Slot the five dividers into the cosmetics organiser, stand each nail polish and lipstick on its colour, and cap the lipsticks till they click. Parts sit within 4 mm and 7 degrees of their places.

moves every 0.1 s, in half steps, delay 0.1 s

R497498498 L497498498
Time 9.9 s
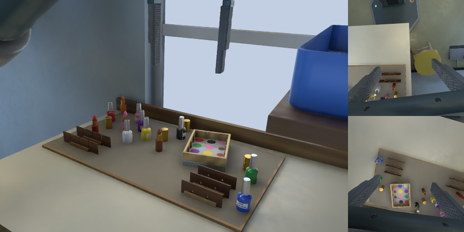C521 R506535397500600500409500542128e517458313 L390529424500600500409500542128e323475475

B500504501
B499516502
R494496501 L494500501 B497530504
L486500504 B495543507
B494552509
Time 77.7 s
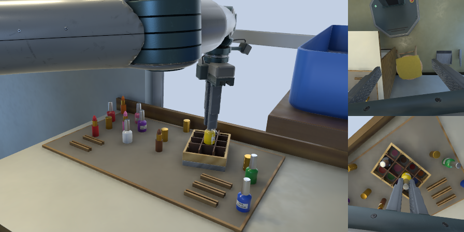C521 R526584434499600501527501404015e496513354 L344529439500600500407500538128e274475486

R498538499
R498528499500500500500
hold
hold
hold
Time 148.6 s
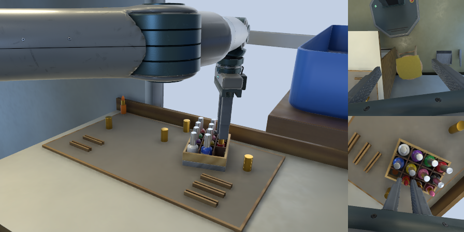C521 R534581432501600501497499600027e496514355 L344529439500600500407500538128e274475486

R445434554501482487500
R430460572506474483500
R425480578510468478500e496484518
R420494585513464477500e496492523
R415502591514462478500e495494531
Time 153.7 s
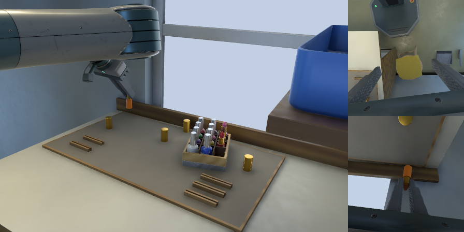C521 R465584505539576551421499561014e482517396 L343529439500600500407500538128e275475486

R586468398498528499500
R584468397498528499500
R585468396500528500500e533486418
R582468397500528500500e528482418
R584468397498528499500
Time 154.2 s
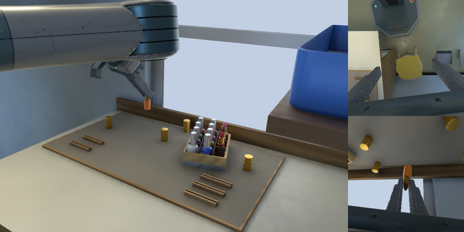C521 R486576481550576541437499578014e491514378 L344529439500600500407500538128e275475486

R582470397498528499500
R582468397498528499500
R582468397500528500500
R582468397500528500500
R582468397500528500500
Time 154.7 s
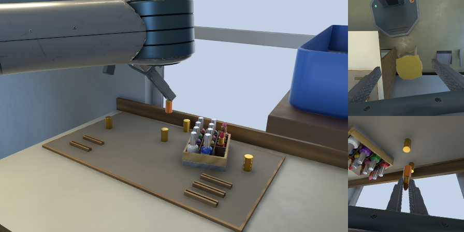C521 R503570461556577531453500588014e495513358 L344529439500600500407500538128e274476486

R582468397498528499500
R581468398498528499500
R582470397498528499500e502498428
R580482396501530498500
R577498399501532498500
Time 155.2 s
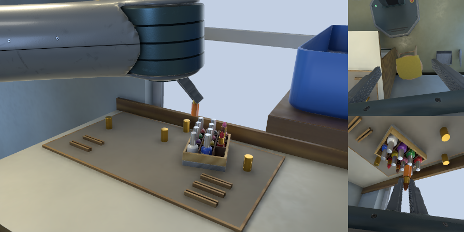C521 R522564438561577518472500596014e496513341 L344529439500600500407500538128e274476486

R566538413499536497500
R550570433498536499500
R527582460498528499500
R512572479500518500500
R500544491
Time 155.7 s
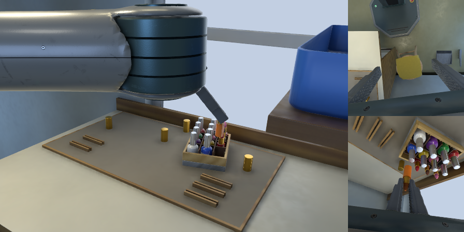C521 R534576423564577502496500600014e496518337 L344530439500600500407500538128e274476486

R497518497
hold
hold
hold
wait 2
R496496500
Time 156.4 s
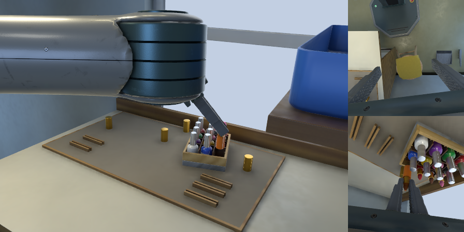C521 R534580422564577501498500600014e496518337 L344529439500600500407500538128e274476486

hold
hold
hold
R498512499
R498528499
R498542499499500497500
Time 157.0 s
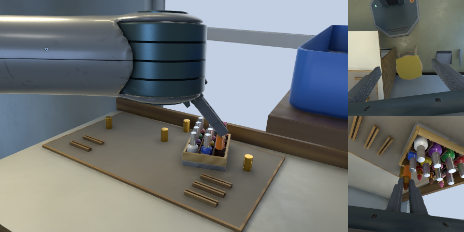C521 R534582423564577501498500600014e496519338 L344529439500600500407500538128e274476486

R498546499
R498538499
R498528499
R498514499
hold
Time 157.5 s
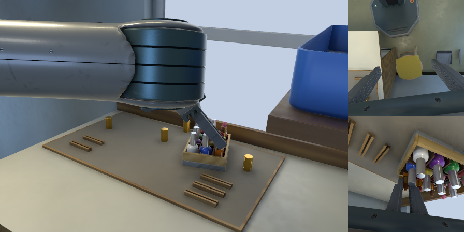C521 R534589423565576501498500600014e496521339 L344529439500600500407500538128e274476486

R497504497
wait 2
R497488497e498492504
R497474497500496500500e498486495
R499466497500484500500
R498470499500474500500
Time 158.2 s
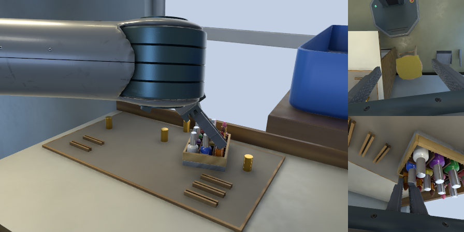C521 R534588423565576502497500600014e496519337 L344530439500600500407500538128e274476486

R497478501500464500500
R497484501500460500500
R497488501500458500500
R497492501500456500500
R497494503501456498500
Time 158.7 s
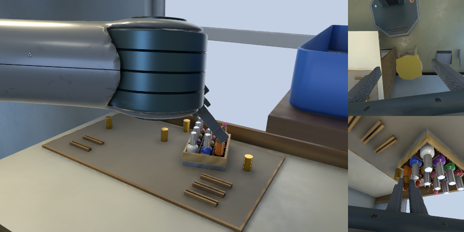C521 R534584423561577521466501594014e495520324 L344529439500600500407500538128e274476486

R497496503501456498500
R497500501500458500500
R497502501502458501500
R496504500502456501500
R496506500500456500500
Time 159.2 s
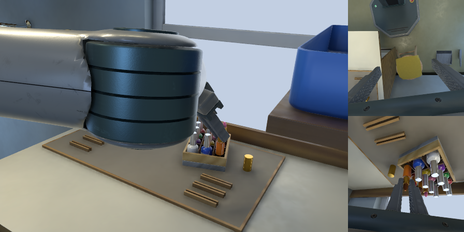C521 R533585424551577540437501578014e492522313 L344529439500600500407500538128e274476486

R496508500500456500500
R496508500500460500500
R498506499500466500500
R496502500502474501500
R498498499501484498500
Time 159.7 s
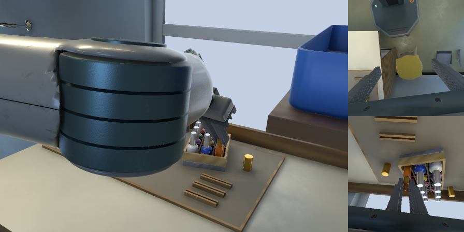C521 R533587424537577552418501557014e490523306 L344529439500600500407500538128e274476486

hold
hold
hold
R498506499502500501500
R498514499
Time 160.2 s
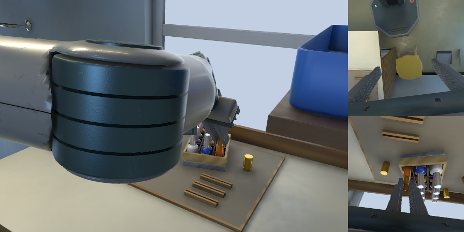C521 R533587424536576554416500554014e489523306 L344529439500600500407500538128e274476486

R496518498
R496514498
R496508498
hold
R498500499
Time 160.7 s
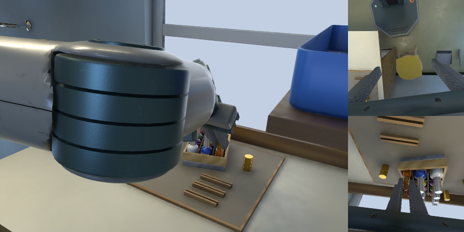C521 R533590424536576555416500554014e489523306 L343529439500600500407500538128e274476486

hold
hold
R498500499500500500510
R498500499500500500506
hold
hold
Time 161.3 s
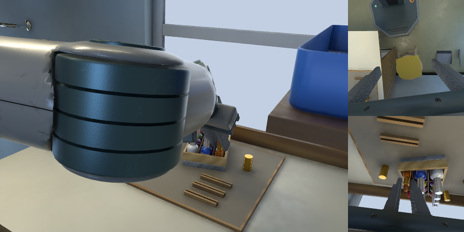C521 R533591424535576554416500554020e489523306 L344530439500600500407500538128e274476486

R496482498
R496458498
R498430499500502500500
R497408501499504502500
R491408516495512506521
